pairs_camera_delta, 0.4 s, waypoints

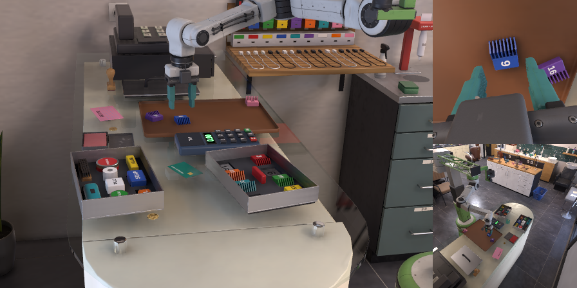R -107 -125 1841, -3 92 38, -94 11 -33, 54. Base. Camera 1660, 3 -92 -38

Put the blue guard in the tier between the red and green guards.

position x=-1 y=+34 z=+13 rotation rx=+0.1 ry=-0.1 rz=+0.1 | base forward=+0 left=+0 turn_left=+0.0
